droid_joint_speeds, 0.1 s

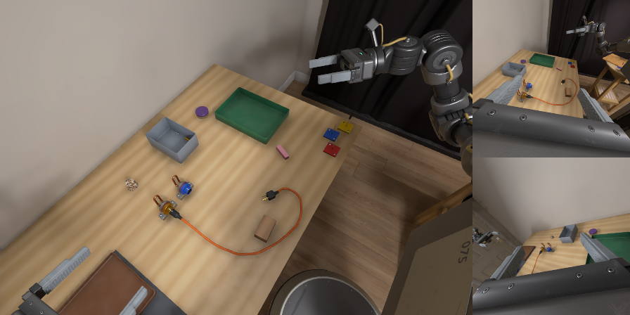R joints 8 56 36 126 -64 7 -78, 494 -396 343, 78 61 -15, 54 -78 -33, 110. L joints 70 59 -41 99 -62 39 -119, 539 253 362, 14 -93 -33, -99 -12 -9, 110. Torso joints 763. Base. Camera 325 172 788, 35 -42 -84, -81 -59 -5

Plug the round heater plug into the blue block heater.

[0.57, -0.39, -0.89, -0.46, -0.06, -0.25, 0.35, 0.00, 0.00, 0.00, 0.00, 0.00, 0.00, 0.00, 0.00, 0.00, 0.001, 0.000, 0.000, 0.00]
